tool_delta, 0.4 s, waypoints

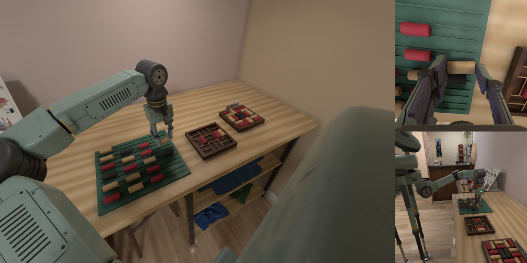R -132 403 441, 0 100 0, 82 0 57, 43. Base. Camera 474, 0 65 76, 100 0 0

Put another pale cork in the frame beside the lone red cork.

R479542492500500442495 B500500500
